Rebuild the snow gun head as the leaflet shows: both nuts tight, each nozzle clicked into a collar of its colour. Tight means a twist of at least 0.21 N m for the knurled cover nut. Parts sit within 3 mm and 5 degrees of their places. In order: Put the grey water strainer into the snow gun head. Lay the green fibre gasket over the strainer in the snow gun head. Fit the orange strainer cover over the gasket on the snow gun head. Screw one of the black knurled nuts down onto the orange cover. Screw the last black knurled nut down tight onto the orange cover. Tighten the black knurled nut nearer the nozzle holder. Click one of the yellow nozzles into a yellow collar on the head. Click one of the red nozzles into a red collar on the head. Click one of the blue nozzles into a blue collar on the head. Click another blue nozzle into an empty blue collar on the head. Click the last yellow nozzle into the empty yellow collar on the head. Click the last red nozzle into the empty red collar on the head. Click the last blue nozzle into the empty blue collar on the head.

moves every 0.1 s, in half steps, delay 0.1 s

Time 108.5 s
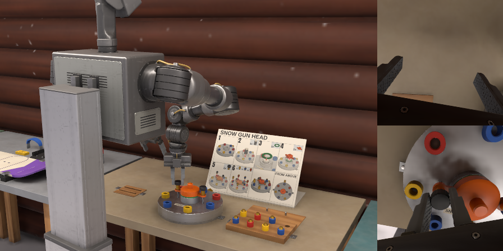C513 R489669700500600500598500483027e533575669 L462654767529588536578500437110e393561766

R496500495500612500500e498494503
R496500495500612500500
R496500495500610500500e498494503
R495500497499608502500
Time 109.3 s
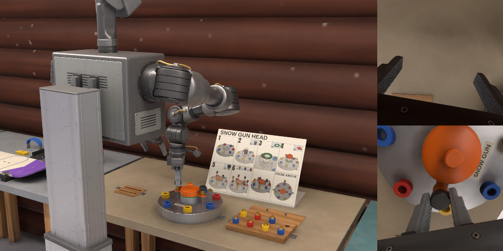C513 R489669699500600500483500401027e534575668 L462654767529588536578500437110e393561766

R494500498500610500500e499498502
R494500498502610501500e500500500
R494500501502610501500e499498502
R494500501500610500500e497502500
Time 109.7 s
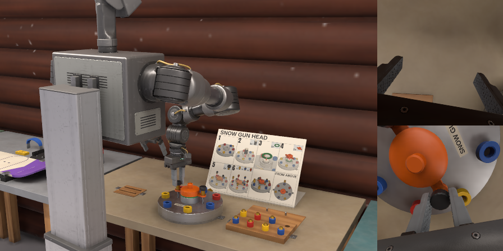C513 R489669699500600500419500442027e534575668 L462654767529588536578500437110e393561766

R494500501500610500500
R496500502502610501500e501522491
R496500502502604501510e502514494
R497500500502566501500
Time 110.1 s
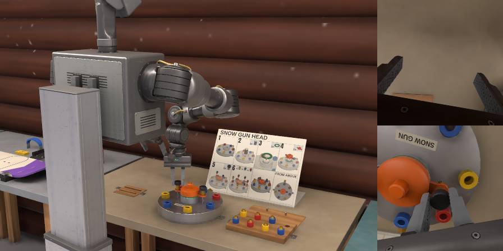C513 R488669699500600500401500516027e534577667 L462654767529588536578500437110e393561766

R497500500500514500500
R500500500500454500500
R500500500500410500500e496474512
R500500500500388500500
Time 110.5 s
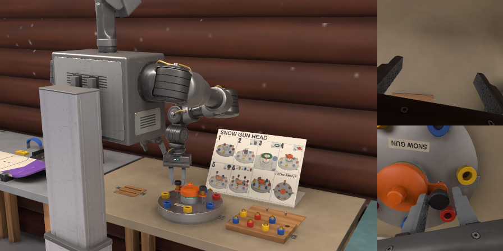C513 R488669699500600500401500514037e534577667 L462654767529588536578500437110e393561766

R500500500500382500500
R498498499500384500500e492466514
R498500499500384500500
R500500500500386500500
